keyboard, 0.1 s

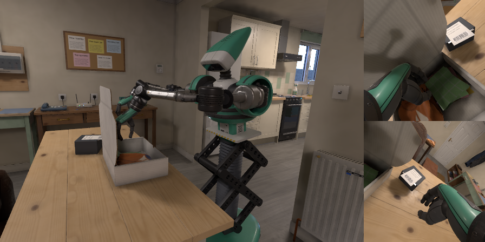R -339 240 1189, -4 100 -3, -92 -5 -40, 19, tips 15 30 124, 21 64 125, 4 64 125, -13 64 121, -28 66 109. L -257 276 912, 9 100 4, 93 -10 36, 27, tips 15 -26 124, 21 -68 125, 4 -68 125, -12 -68 121, -28 -70 109. Base. Camera 1205, 1 21 98, 100 -3 0

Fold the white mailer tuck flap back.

R> x1 L> r1 z2 thumb 0 2 0 index 0 -1 -1 middle 0 -2 0 ring 0 -2 0 little 0 -2 0
